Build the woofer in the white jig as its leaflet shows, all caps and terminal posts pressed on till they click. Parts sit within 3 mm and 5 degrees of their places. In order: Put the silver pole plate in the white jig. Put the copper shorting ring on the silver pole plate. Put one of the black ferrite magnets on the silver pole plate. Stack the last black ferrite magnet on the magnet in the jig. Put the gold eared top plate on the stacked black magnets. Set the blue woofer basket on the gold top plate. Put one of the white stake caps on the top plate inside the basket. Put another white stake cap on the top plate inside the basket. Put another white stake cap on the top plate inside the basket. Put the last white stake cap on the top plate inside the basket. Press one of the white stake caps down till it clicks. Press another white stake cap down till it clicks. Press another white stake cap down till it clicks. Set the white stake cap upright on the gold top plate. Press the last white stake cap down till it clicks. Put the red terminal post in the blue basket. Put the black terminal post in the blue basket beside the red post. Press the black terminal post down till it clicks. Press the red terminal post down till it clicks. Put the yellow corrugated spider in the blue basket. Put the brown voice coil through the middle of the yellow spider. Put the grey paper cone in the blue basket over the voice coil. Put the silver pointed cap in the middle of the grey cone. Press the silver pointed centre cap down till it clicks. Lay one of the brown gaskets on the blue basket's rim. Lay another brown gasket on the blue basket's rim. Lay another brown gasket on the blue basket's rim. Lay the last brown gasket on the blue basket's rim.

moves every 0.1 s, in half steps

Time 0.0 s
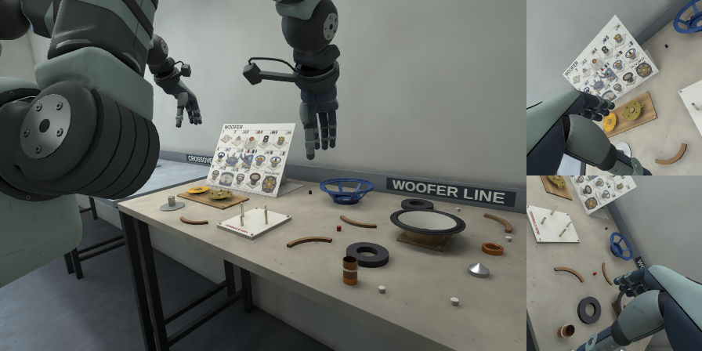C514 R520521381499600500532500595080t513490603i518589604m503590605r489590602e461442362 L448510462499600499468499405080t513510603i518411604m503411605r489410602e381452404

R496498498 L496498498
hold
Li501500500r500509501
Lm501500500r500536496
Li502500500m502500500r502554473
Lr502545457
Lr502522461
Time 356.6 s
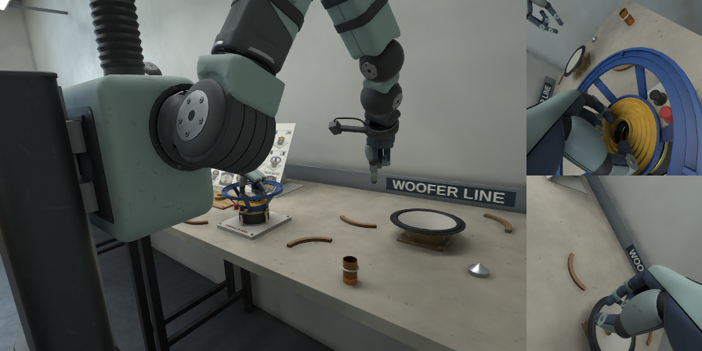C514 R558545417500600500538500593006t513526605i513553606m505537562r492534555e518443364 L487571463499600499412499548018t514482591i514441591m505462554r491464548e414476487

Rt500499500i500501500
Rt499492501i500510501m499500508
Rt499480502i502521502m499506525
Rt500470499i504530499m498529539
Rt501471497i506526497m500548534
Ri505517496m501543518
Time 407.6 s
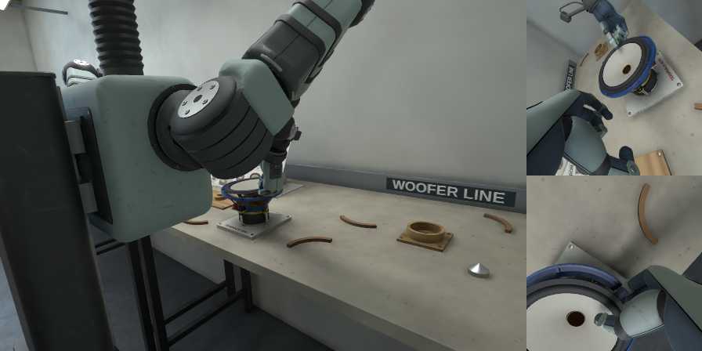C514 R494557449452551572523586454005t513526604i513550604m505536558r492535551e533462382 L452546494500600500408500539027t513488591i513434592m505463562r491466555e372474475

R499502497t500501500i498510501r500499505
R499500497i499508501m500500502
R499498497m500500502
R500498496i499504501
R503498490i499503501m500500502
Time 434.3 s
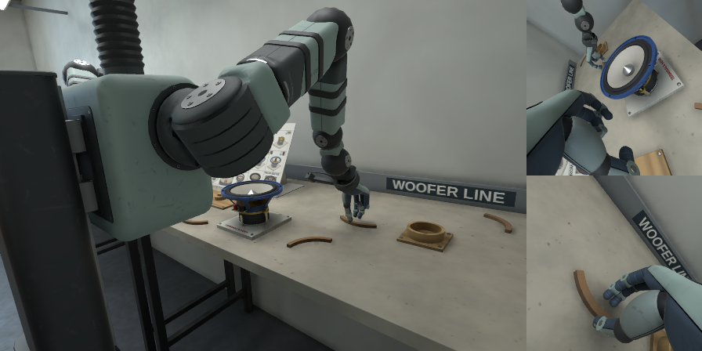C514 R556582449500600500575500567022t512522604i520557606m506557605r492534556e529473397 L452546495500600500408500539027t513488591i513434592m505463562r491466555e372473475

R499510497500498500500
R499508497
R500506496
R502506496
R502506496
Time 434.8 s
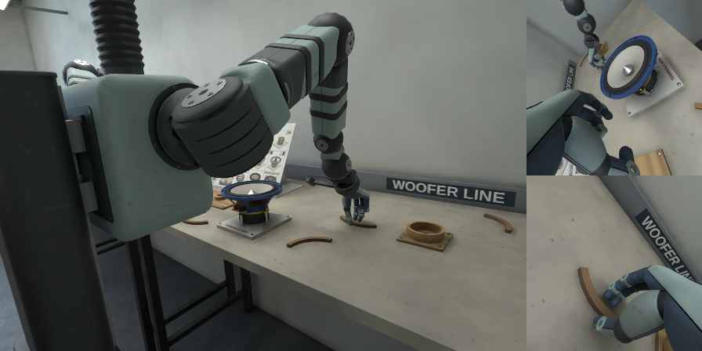C514 R556584449500600500574500567022t512522604i520557606m506557605r492534556e530475398 L452546495500600500408500539027t513488591i513434592m505463562r491466555e372473475

R499506497
R499506497
R501504498
R501504498
R499498497
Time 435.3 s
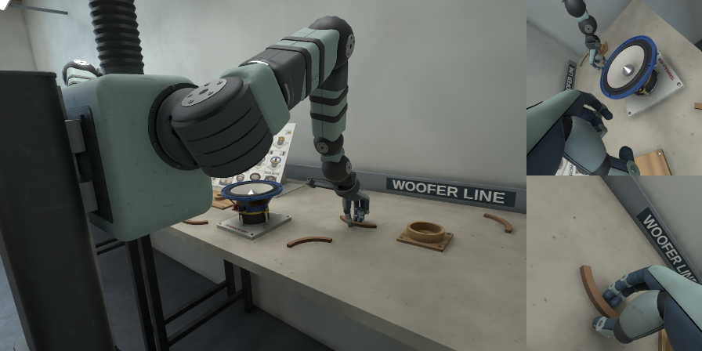C514 R556586449500600500574500567022t512521604i520557606m506557605r492534556e530476398 L452546495500600500408500539027t513488591i513434592m505463562r491466555e372473475

hold
hold
hold
hold
hold
R502500496
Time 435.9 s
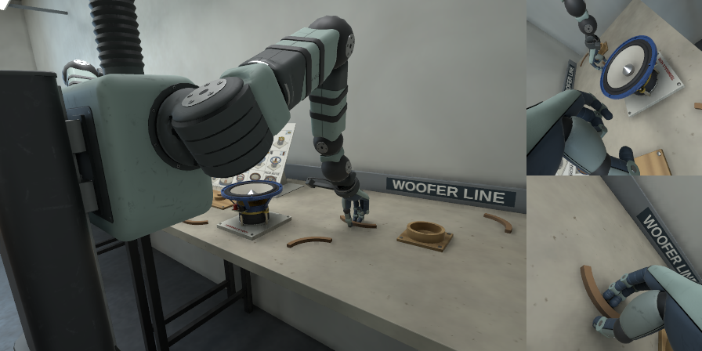C514 R556586449500600500574500567022t512522604i520557606m506557605r492534556e530476398 L452546495500600500408500539027t513488591i513434592m505463562r491466555e372473475

R504498497t500501500i500498500m500498500
R504498497502502501500t500505500i500494500m500495500
Rm500495500
Ri500494500m500495500
Rt500504500i500494500m500495500
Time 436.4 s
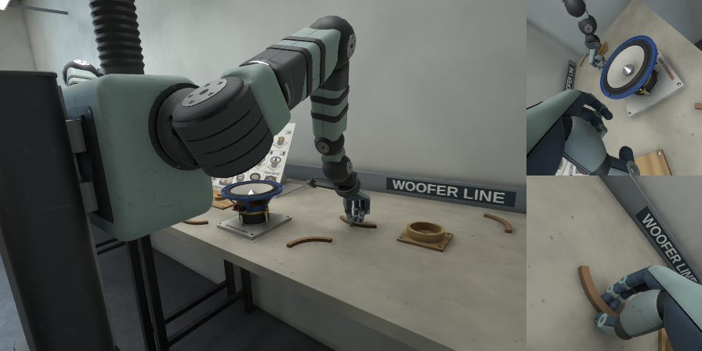C514 R557585449500600501575500567011t512526604i520550606m506551605r492534556e530476398 L452546495500600500408500539027t513488591i513434592m505463562r491466555e372473475

Ri500494500m500495500
Ri500493500m500494500
Ri500497499m500499499
Rt501507498i499497498m499498498r500500498
Rt501512496i498496497m499497497
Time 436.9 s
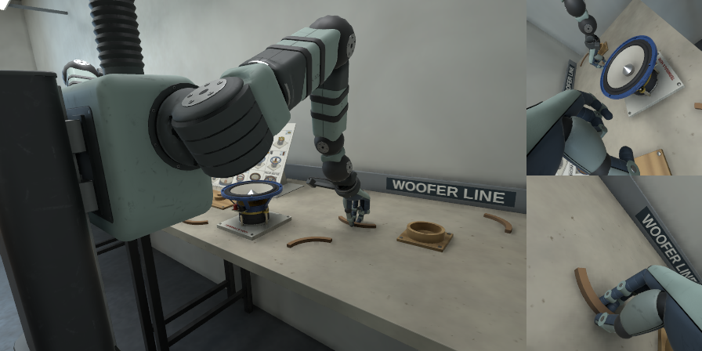C514 R557585449500600501575500567008t512526605i520546607m505548605r492534555e530476398 L452546495500600500408500539027t513488591i513434592m505463562r491466555e372473475

R499498497r500500497
R499486497t502512496i499493497m500494498
R499472497500498500500t502511497r500500498
R493458497500492500500r500500498
R482448496500486500500
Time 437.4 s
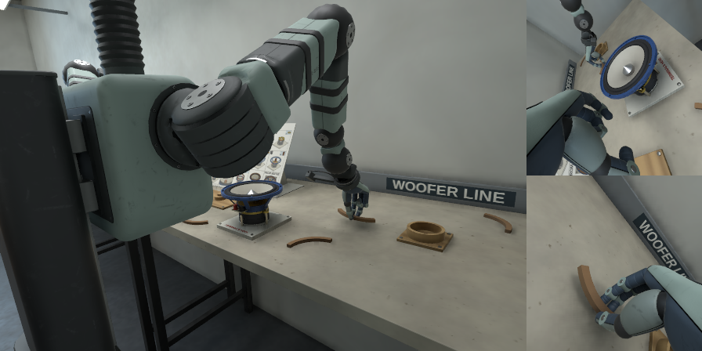C514 R556579449500600500572500569007t513527604i521547606m506548605r492534552e530472396 L452546495500600500408500539027t513488591i513434592m505463562r491466555e372473475

R473446496500478500500t501511497r500500498
R466448497500472500500
R461454499500468500500r500500498
R458458500500464500500
R457462497500462500500r500501498
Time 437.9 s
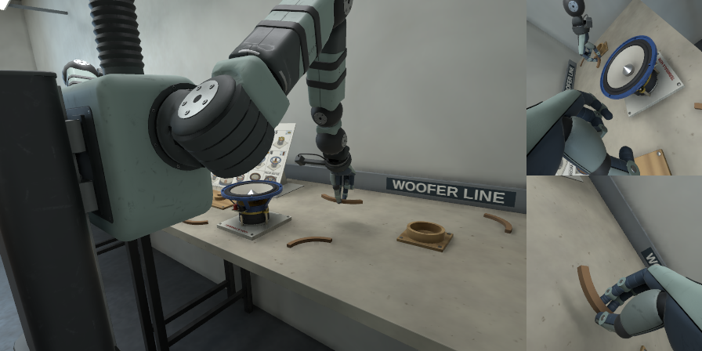C514 R546567449500600500550499587007t512527604i521547606m506548605r492534549e527461389 L452546495500600500408500539027t513488591i513434592m505463562r491466555e372474475

R457464497502462501500
R457466497502464501500
R457468497500464500500
R457472497500462500500r500501499
R456474499500462500500
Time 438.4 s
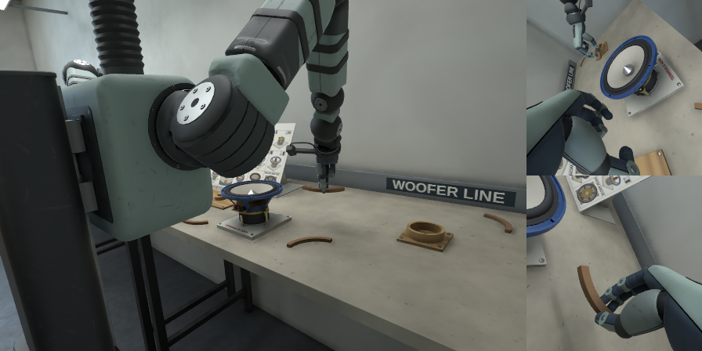C514 R535559449500600501518499598007t512527604i521547606m506548605r492535548e526455382 L452546495500600500408500539027t513488591i513434592m505463562r491466555e372473475

R457474497500462500500
R457476497500464500500
R457478497502464501500
R457480497500462500500
R457480497500462500500
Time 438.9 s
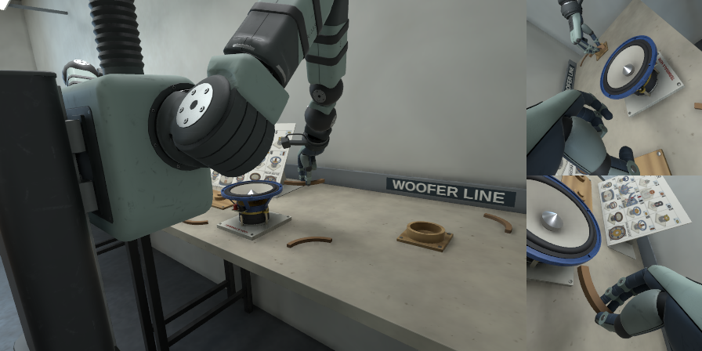C514 R523553449500600501484499599007t512527604i521547606m506548605r492536547e525452378 L452546495500600500408500539027t513488591i513434592m505463562r491466555e372473475

R456482499500464500500
R454484498500464500500
R457486497500462500500
R457488497499462502500
R457490497499464502500
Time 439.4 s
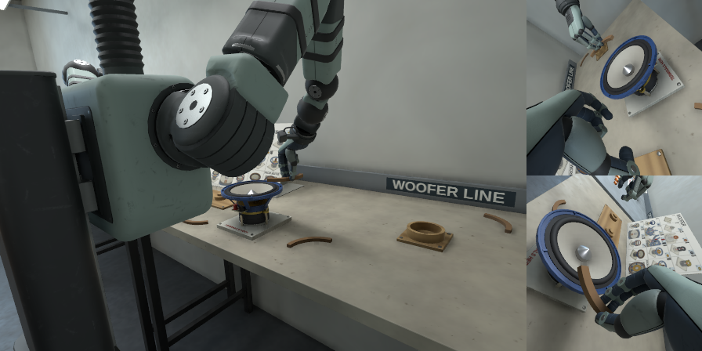C514 R512549449499600501452499588007t512527604i521547606m506548605r492536547e524451378 L452546495500600500408500539027t513488591i513434592m505463562r491466555e372473475

R459496498500464500500
R461500497502466501500
R463504498502470501500
R470510497500474500500t502512497m499495498
R477520498500482500500
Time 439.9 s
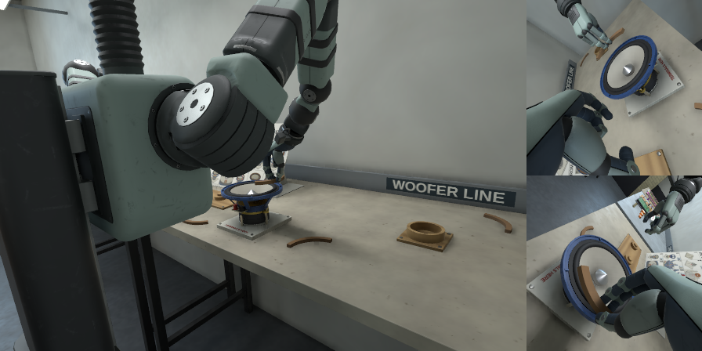C514 R502551449499600501430498571007t512527605i521547606m505548605r492536547e523453382 L452546495500600500408500539027t513488591i513434592m505463562r491466555e372473475

R486524498500488500500
R493516497
R497506496500498500500
hold
hold
R500502500500496500500
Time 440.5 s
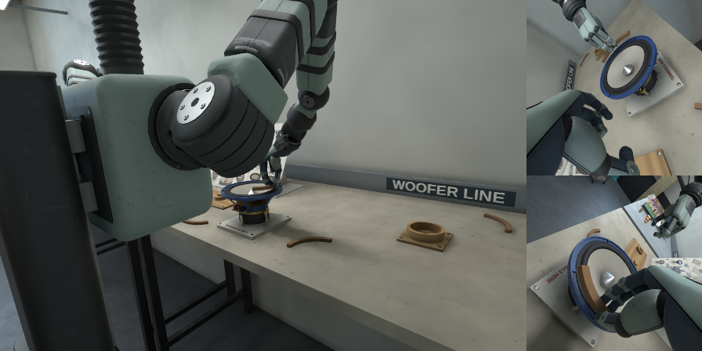C514 R501554449499600501427498569007t513527605i521547606m505548605r492536547e523455385 L452546495500600500408500539027t513488591i513434592m505463562r491466555e372473475

R499508502500492500500
R498510504498492499500
R499510502498494499500
hold
R499502497500498500500
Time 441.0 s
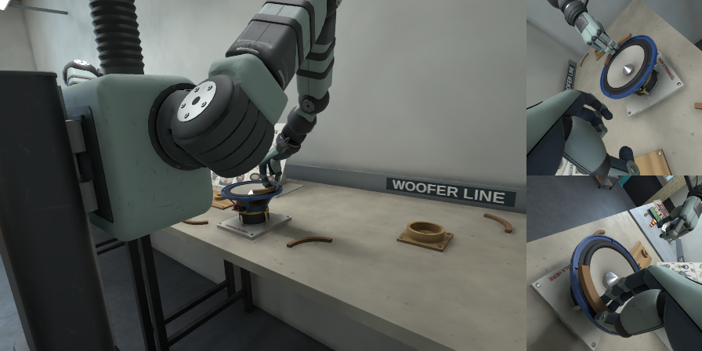C514 R500556450499600500423499564007t513527605i521547606m505548605r492536547e523457387 L452546495500600500408500539027t513488591i513434592m505463562r491466555e372473475

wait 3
R501500498
R501502498
hold
R500502496500498500500
R500502496
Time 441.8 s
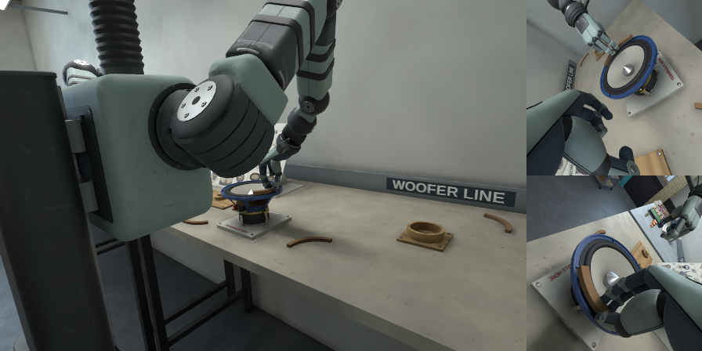C514 R500557450499600500423499564007t513527605i521547606m505548605r492536547e523458388 L452546495500600500408500539027t513488591i513434592m505463562r491466555e372473475

hold
hold
Rt502509497i498494498m500497499 L487488509
R501498498t501503499i499498499m500499499 L471478524
Rt500499500i500501500m500501500 L455482538
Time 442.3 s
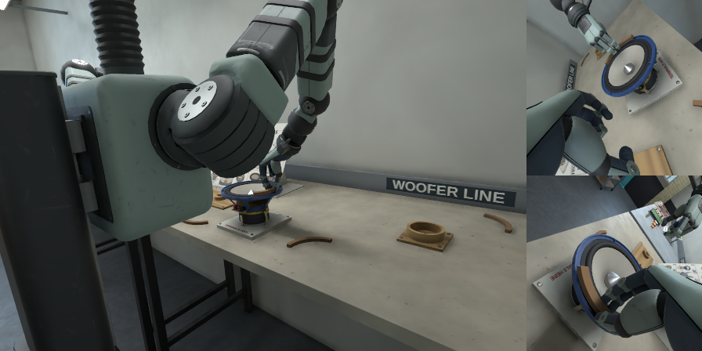C514 R501557450499600500423499563008t513527605i520547606m505548605r492536547e523458388 L450543497500600500408500539027t513488591i513434592m505463562r491466555e371473474

L447492546e488508497
Rt500499500i500501500m500501500 L449500546e492514503
Ri500501500m500501500 L456506541e497512505
R502500496t500497500i500503500m500503500 L466512530
R503500495t500494500i500508500m500507500r500499502 L475514519
